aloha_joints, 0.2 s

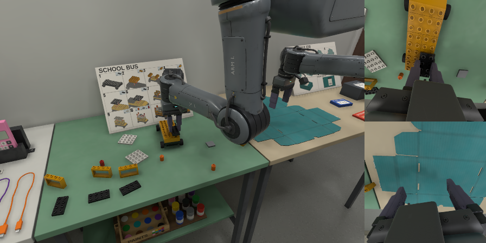R joints -41 9 -9 133 60 -91 -48, 170 -290 897, 0 0 -100, 0 -100 0, 94. L joints -14 -4 2 109 -42 -96 16, 330 185 859, 0 0 -100, -39 -92 0, 24. Torso joints 564. Base. Camera -282 600 1332, 69 -51 -51, -60 -80 0
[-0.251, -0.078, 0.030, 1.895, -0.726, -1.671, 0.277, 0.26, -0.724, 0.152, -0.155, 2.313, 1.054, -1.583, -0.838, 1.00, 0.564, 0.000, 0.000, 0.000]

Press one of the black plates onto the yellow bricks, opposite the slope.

[-0.248, -0.070, 0.026, 1.885, -0.724, -1.661, 0.282, 0.15, -0.724, 0.152, -0.154, 2.313, 1.053, -1.584, -0.838, 1.00, 0.564, 0.000, 0.000, 0.000]
